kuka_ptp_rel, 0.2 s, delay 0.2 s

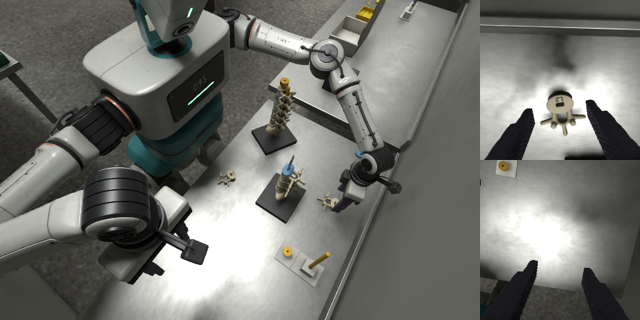R joints 131 70 -98 115 -63 111 48, 340 -329 364, 0 0 -100, 2 -100 0, 62. L joints 93 10 -123 50 115 -68 44, 601 141 69, -1 0 -100, 18 -98 0, 73. Torso joints 342. Base. Camera 495 -337 873, -28 43 -86, 82 58 2

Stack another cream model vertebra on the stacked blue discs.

L: PTP_REL {A1 0.19, A2 0.48, A3 -0.02, A4 0.80, A5 -0.17, A6 0.59, A7 0.48}
